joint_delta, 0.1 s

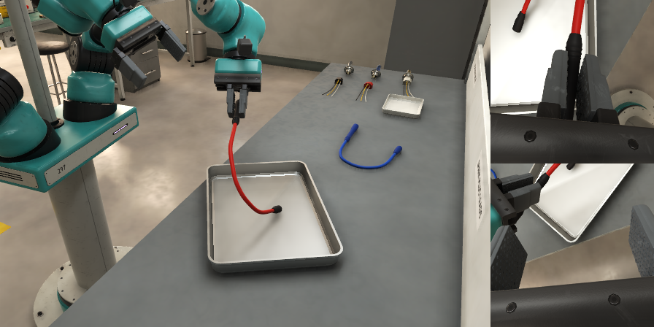R joints -7 6 128 -94 21 -72, 587 -264 315, 73 -5 -69, -31 -91 -26, 94. L joints -32 54 64 15 44 126, 714 -191 211, 17 -62 -76, -97 -26 0, 12. Camera 984 -888 528, -29 81 -51, 94 34 0

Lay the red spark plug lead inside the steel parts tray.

L503534515516453476488
